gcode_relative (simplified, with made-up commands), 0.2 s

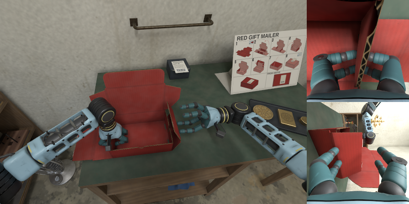R 436 -166 129, 1 100 -1, 0 1 100, 87, tips 19 -51 131, 19 52 131, -19 52 131, -19 -50 131. L 454 108 -8, 0 -1 -100, 1 100 -1, 0, tips 19 5 106, 19 -7 106, -19 -5 106, -19 8 106. Base. Camera 127 -12 593, 66 -9 -74, -14 -99 0

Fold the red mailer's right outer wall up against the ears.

T1 G91 G1 X-0.3 Y9.9 Z-4.5 A1.2 B-0.2 C0.0 S87.9
T2 G91 G1 X0.0 Y0.0 Z0.0 A0.0 B0.0 C0.0 S0.1
